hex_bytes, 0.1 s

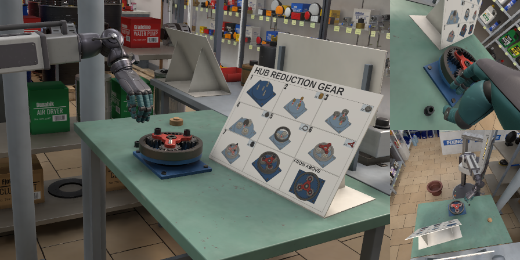R -146 379 1336, 0 100 -1, 76 -1 -65, 33, tips 15 24 122, 21 73 123, 4 71 123, -13 72 119, -28 73 108. Base. Camera 480, 1 30 95, 100 -5 0

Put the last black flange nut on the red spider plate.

8077DE8A77FB80B754A71800800800800800800800800800800800800800800800800800800
